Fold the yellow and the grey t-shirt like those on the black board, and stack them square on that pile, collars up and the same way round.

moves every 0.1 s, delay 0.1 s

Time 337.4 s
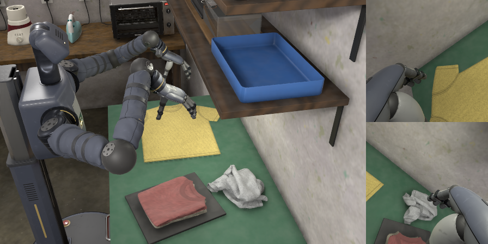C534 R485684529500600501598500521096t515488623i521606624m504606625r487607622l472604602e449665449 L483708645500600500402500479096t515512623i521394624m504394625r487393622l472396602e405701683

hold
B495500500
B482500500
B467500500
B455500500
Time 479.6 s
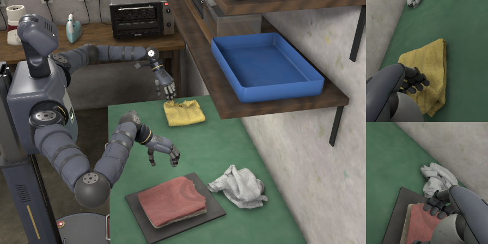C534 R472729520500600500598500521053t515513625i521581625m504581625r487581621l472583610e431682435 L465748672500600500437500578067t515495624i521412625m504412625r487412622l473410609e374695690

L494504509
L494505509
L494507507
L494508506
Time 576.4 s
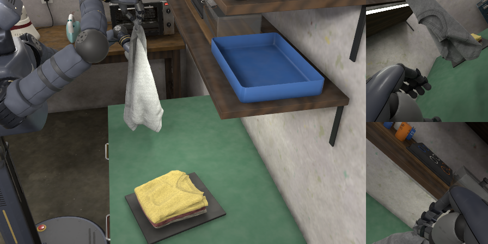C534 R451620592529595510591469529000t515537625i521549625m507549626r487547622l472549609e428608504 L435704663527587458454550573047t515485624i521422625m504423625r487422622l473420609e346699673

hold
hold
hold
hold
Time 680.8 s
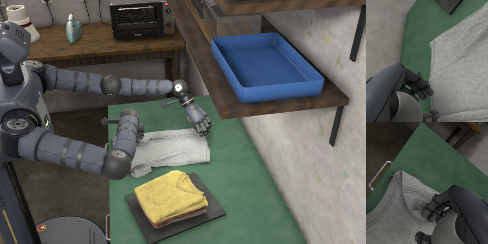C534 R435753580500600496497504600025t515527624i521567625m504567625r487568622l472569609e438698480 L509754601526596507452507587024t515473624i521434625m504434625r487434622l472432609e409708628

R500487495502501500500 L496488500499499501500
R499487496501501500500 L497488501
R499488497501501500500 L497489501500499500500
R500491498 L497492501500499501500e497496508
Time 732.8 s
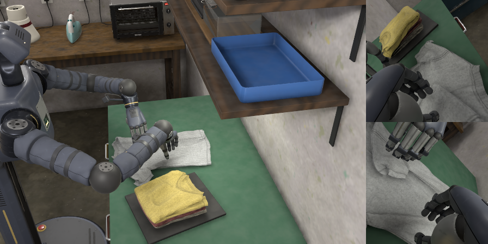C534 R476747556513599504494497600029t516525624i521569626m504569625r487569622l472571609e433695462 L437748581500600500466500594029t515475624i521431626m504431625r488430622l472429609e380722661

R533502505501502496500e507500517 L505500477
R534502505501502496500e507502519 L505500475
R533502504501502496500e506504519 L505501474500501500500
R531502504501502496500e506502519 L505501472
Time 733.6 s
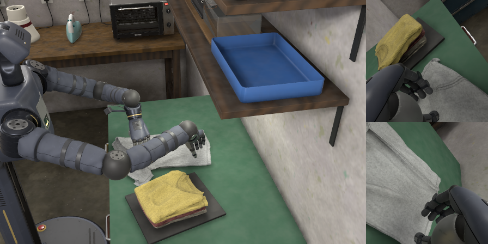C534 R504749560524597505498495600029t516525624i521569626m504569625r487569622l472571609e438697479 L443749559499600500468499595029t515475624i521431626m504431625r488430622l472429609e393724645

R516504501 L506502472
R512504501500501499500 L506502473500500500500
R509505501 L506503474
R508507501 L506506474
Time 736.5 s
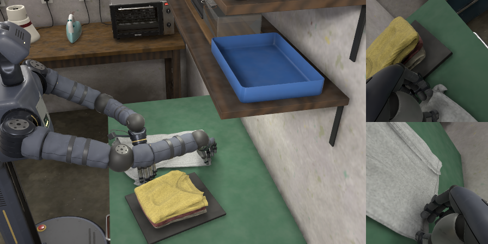C534 R515760560526596505499495600020t514529625i521564626m504564626r487564622l472566610e439703494 L449760534500600500468500595022t515473625i521437626m504435626r488435622l472433609e401728622

R500503502t500507500i500493500m500494500r500494500l500494500 L500501502t500494500i500506500m500506500r500505500l500505500
R500503502t500507499i500492499m500494499r500494500l500494500 L500501502t500493500i500507500m500506500r500505500l500505500
R500503501t500507499i500492499m500494499r500494500l500494500 L500501502t500493499i500507499m500506499r500505500l500505500
R500503501t500506500i500492499m500495500r500494500l500494500 L500501502t500493499i500507499m500506499r500505500l501506500
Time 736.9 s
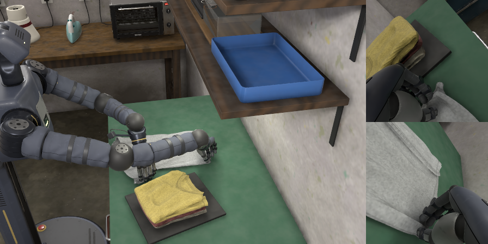C534 R515760562526596506499494600007t515536625i521558626m504557626r487557622l472558610e439703496 L448760535500600500468500595009t515467625i521443626m504442626r488441622l472439609e401728623

Rt500505500i500493499m500495500r500494499l500494500 Lt500493499i500506499m500505500r500505500l501506500
R500503500t500507500i500492499m500495500r500494499l501494500 L500500501i500505499m500504500r500505500l500506500
Rt500504499i500496499m500494499 Lt500494500i500505499m500505500r500505500l500505500
Rt501509497i500494498m500497498 Lt500493500m500505500r500505500l500505500
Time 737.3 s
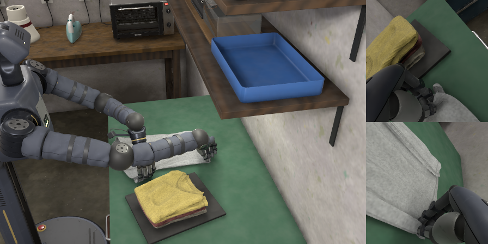C534 R515760562526596506499494600000t515538626i521553627m504553626r487549621l472551610e439703496 L448760535500600500468500595000t515462625i522449626m504448626r488447622l472447609e400728624

Rt501518494i499490496m500495497 L500501500t501490497i499506498m500502499r500505500
Rt502526491i499487495m501494497 Lt502481493i498511496m500505497
Rt503528489i498486494m501494497 Lt503474489i497515494m500508496
hold
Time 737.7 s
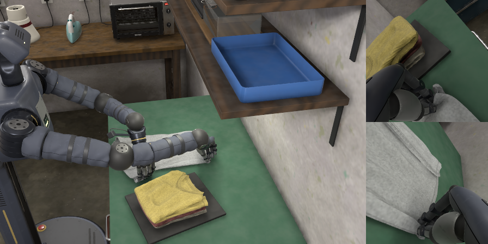C534 R515760562526596505499495600000t515537626i521551626m504550625r487547621l473548610e439703496 L448760535500600500468500595000t514461626i522449626m504449626r488453622l472451609e400728624

R500502500 L501499501
R500499501 L501496501t505475490m501507496
R500496502t505526490 L500492502
R500494502i503484494 L499490503
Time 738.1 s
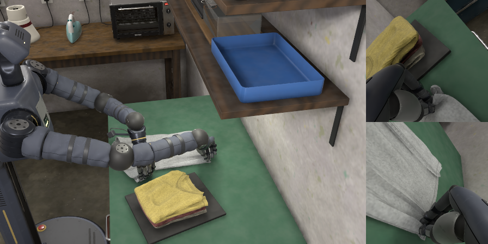C534 R515760562526596505499495600000t512539625i517553626m504549625r487547621l473548610e439703496 L448760536500600500468500595000t512461625i517449626m503450626r488453622l472452609e401728624

R499493502 L499490504
R499493502 L499490504
R499494503 L499490505499500500500
R499494504 L499491506
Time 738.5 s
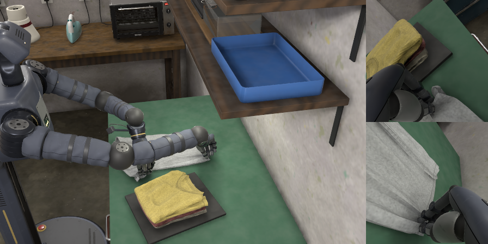C534 R514757563526596505499495600000t514542625i523554627m504548624r487547621l473548610e439702496 L448755537500600500468500595000t512461625i517449626m503450626r488453622l472452609e401726625

R499495505t503522491 L499491507499500499500
R500495505 L498492508498500499500
R500496505 L498493508498500500500
R499497505 L498494508498500500500
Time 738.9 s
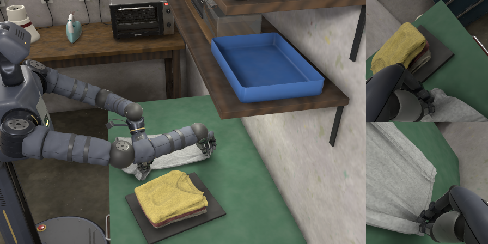C534 R514755565526596505499495600000t514543625i523554627m504548624r487547621l473548610e439701496 L447752540501600498468502595000t512461625i517449626m503450626r488453622l472452609e400726629

R499498504 L499496506498500499500
L499498504
L499499502
hold
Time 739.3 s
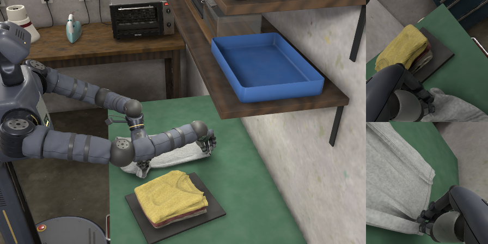C534 R514754567526596505499495600000t514543625i523554627m504548624r487547621l473548610e439700497 L447750543502600495468505595000t512461625i517449626m503450626r488453622l472452609e399726632

hold
R499499502 L499498503499500500500
R499498504499500500500 L499496507
R499498507 L498495512499500500500
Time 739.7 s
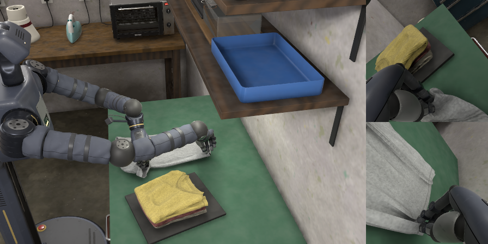C534 R514754567526596505499495600000t514543625i523554627m504548624r487547621l473548610e439700497 L446749543502600495468506595000t512461625i517449626m503450626r488453622l472452609e399726632

R499498508498500500500 L497494515498500499500
R499497508 L497494516497500499500
R499497508498500500500 L497495516
R499498507e501494508 L497496516498500500500
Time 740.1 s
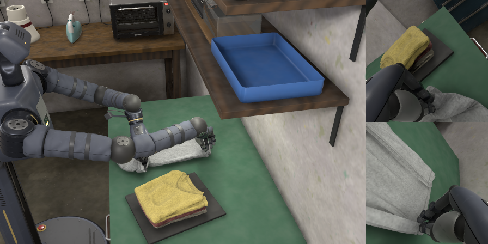C534 R513753570526597503499497600000t514543625i523554627m504548624r487547621l473548610e440699501 L445747549503600492468509594000t512461625i517449626m503450626r488453622l472452609e396726638

R499499508498500500500 L497497516498500499500
R499500508 L498499516498500499500
R499500508498500500500 L498500516498500500500
R499500507 L497501516498500500500
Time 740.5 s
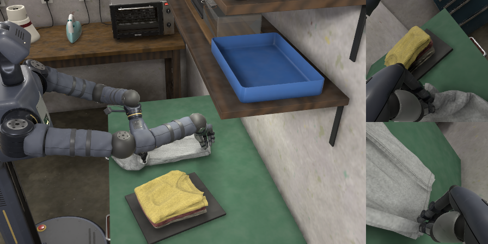C534 R513753574526597500499500600000t514543625i523554627m504548624r487547621l473548610e440697505 L444746556504599489468512594000t512461625i517449626m503450626r488453622l472452609e392727644

R499501507498500500500 L497501517498501499500
R499502507 L497502517498500499500
R499502507498500500500 L497503517498500499500
R499503506498500500500 L497503516497500500500
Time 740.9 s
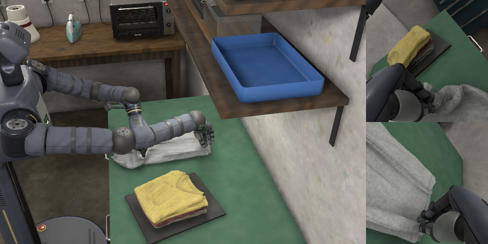C534 R513753577526597498499502600000t514543625i523554627m504548624r487547621l473548610e439696510 L443746563505599486469515594000t512461625i517449626m503450626r488453622l472452609e386728650

R499503507 L498504516498500500500
R499503506499500500500 L498506515498500499500
R499503506498500500500 L498506514498500499500
R500503505 L498508513498500500500
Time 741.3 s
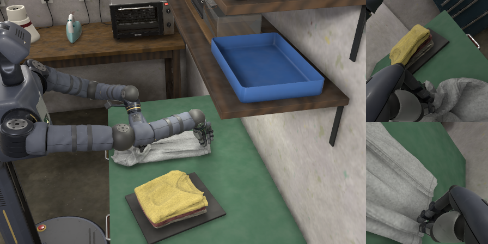C534 R512755579526597496499505600000t514543625i523554627m504548624r487547621l473548610e438696515 L442748570506598482469519593000t512461625i517449626m503450626r488453622l472452609e380729655

R499504505 L499509512
R500504503499500500500 L499510511499500499500
R500504503 L499510509499500499500
R500502503 L499508507499500500500
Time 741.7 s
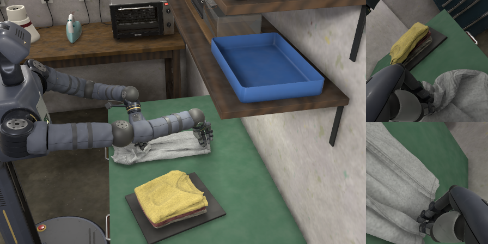C534 R512756581526596494499507600000t514543625i523554627m504548624r487547621l473548610e436696520 L441752575507598480469521593000t512461625i517449626m503450626r488453622l472452609e375730658

R500502502 L500506504499500500500
L500503502
hold
hold
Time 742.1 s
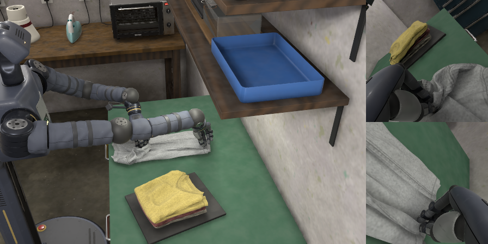C534 R512757582526596494499507600000t514543625i523554627m504548624r487547621l473548610e435696524 L441755578507597479469523592000t512461625i517449626m503450626r488453622l472452609e373731659

R500500500501501499500i496484494l500501500
R500501500502502499500t503513494i497490496m500501499r500504501l499504500 L499499501
R500502499503503499500t502498498i498502499m500510501r500511501l498512500 L499499502501500500500
R500502500504504499500t503487500i500511499m500515501r500514501l500514500 L498499503
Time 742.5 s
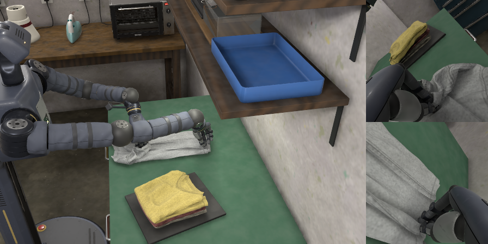C534 R512757582526596494501506600000t512542625i521553626m504549624r487548621l473550610e436697520 L441754578507597479469523592000t512461625i517449626m503450626r488453622l472452609e373731659

R499502501504504499500t503487500i500514499r501510500l500511500 L497499504501500501500
R499502502504504499500i500507498r500508499l500506500 L497499504501500501500
R499501504504504499500t500496500i500505499m500503500r500505499l500505500 L498499504501500500500
R498501507504504499500i500502500r500504500 L498500505502500500500
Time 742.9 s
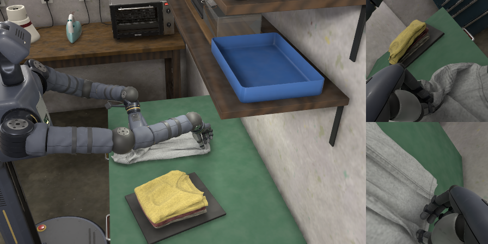C534 R512758583528596499507500600019t515530624i521563625m504564625r488561622l472564610e438699513 L440754580506598480469521593000t512461625i517449626m503450626r488453622l472452609e372730661

R497501510504505498500 L497500505
R497501511504505498500 L497500505501500501500
R496500511503504499500 L497500504501500501500
R496500511503504499500e500497501 L498500503502500500500e501495505
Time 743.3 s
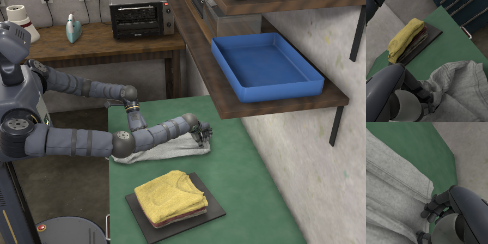C534 R511759587530595502514493599021t515529624i521565625m504565625r488565622l472567610e438701510 L439754582506598482469519593000t512461625i517449626m503450626r488453622l472452609e371729662

R496500512502504499500 L498500503502500500500
R497500512501504499500 L498500504502500501500
R497499512501504499500 L498501504502500501500
R497499510501503499500 L498501503
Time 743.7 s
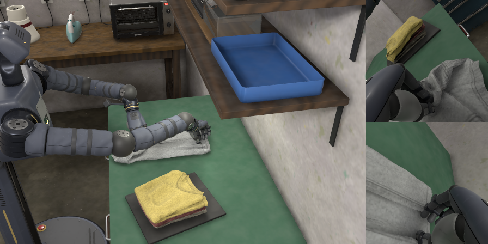C534 R509759592531595503520490598021t515529624i521565625m504565625r488565622l472567610e438700511 L438754583505599485469516594000t512461625i517449626m503450626r488453622l472452609e371727663

R497499506500502499500 L499501502501500500500
R498499502
R498498500 L499500500
R497497499 L499500500
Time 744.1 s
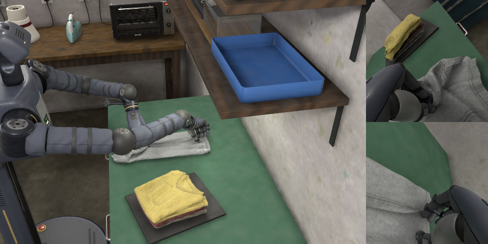C534 R508758595532595503523490597021t515529624i521565625m504565625r488565622l472567610e438699512 L437755584505599487469514594000t512461625i517449626m503450626r488453622l472452609e371727664

R497495499500501501500
R496493498 L500501501
R495492498499500502500
R495490498 L499500500
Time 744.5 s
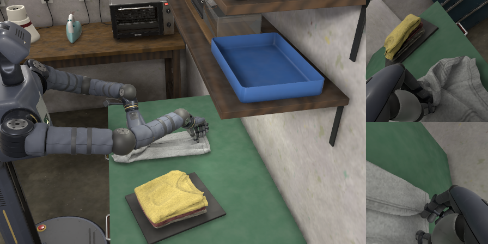C534 R507757594532595502524490597021t515529624i521565625m504565625r488565622l472567610e439698509 L437755585505599487469514594000t512461625i517449626m503450626r488453622l472452609e371727664

R495489497500500502500 L499500500
R494489496500500503500
R494488497500499503500
R495489497499499503500
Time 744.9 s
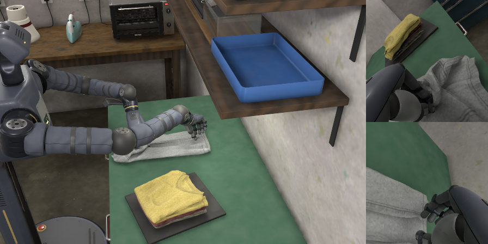C534 R504752593528596502524491597021t515529624i521565625m504565625r488565622l472567610e440695506 L437755585505599487469514594000t512461625i517449626m503450626r488453622l472452609e370727664

R496492497
R497495498500500501500
R499497499
hold
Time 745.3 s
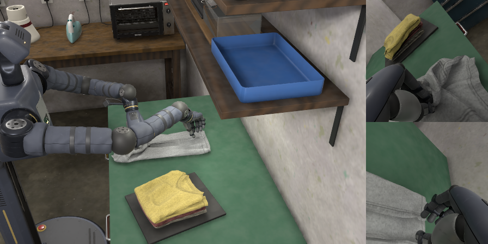C534 R502749592526597501523493597021t515529624i521565625m504565625r488565622l472567610e440693504 L437755585505599487469514594000t512461625i517449626m503450626r488453622l472452609e370727664

hold
hold
R496500498500499501500t500503500i500497500m500497500r500497500l500497500 L500500500501500501500t505476491i503514495m501506497r500499500l500499500
R492500496500498502500t501506499i500499500m500499500 Lt504486494i503507497m501500498r499494500l499495500
R488500493500497503500t500503500i500498500m500497500 L500501499502500500500t503501498i502493500m501490500r499484502l499489501
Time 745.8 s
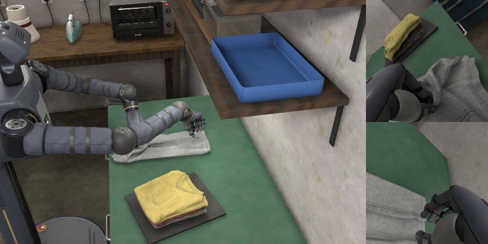C534 R502748592525597501523493597020t515529624i521564625m504564625r488565622l472567610e440693504 L437755585504599487468513594000t513461625i519449626m503450626r488453622l472451609e371727664

R484500492500495504500t500505499i500498500e501498486 L500501499503500501500t501510499i499487500m501487500r500484500l500484500
R483500491500495504500t501511497i500494499m500497499 L500500499503500501500t502513500i499484501m501487500r500488500
R484499491500495504500t500502500i500499500m500499500 L500500500503500501500i500490500m500493500r500495499
R484500491500495504500t500495501 L500501500503500501500t500504500i500497499l500496500
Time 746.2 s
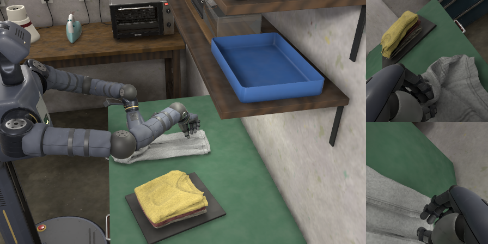C534 R495748588520598503517494598010t515537623i521561625m504561625r488562622l472564610e441692498 L437755585503600491468510594015t515468624i521438626m504438626r487437622l472436610e372726663

R483500491500496504500 L500501500503500501500i500501499
R483501491499496504500 L499501501503500501500
R484501491499495504500 L499501502
R484501492500495504500 L500501502502500500500
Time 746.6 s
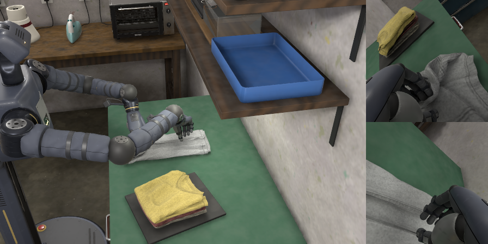C534 R488748584514599503511495599014t515532624i521561625m504561625r488562622l472564610e441693491 L437756585501600495468505595022t515472624i521435625m504435626r487435622l472433610e374725663

R484502491500496504500 L500502503503500501500
R484502491500496504500e499498488 L499501504503500501500
R483502491499495504500e499499490 L499501505
R483502491499495504500e498503490 L498500507501500500500
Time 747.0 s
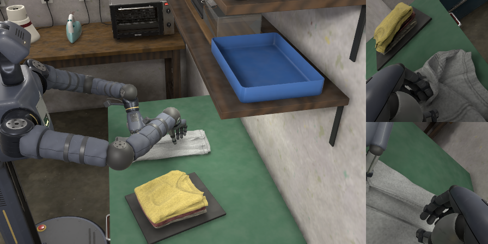C534 R481749580508600504504496600015t515532624i521561625m504561625r488562622l472564610e440694486 L436756586500600499468501595022t515472624i521435625m504435626r487435622l472433610e375725663

R482503492500495504500e498504490 L498500508502500501500
R482503492500495504500e498502490 L498500510
R482504491500495503500 L498500511
R485504493500496502500 L498500509501500500500
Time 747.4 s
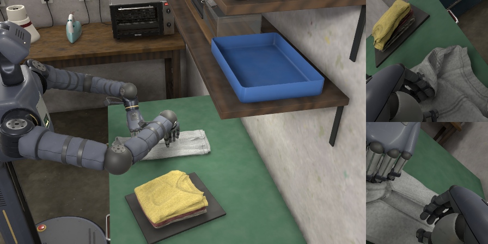C534 R473750576502600503497497600015t515532624i521561625m504561625r488562622l472564610e439695481 L436757590499600501468499595022t515472624i521435625m504435626r487435622l472433610e373724665

R488504495500497502500 L498498506
R492504496 L499493503500500500500
R495504497 L500487500
R497503498 L500483498499500500500
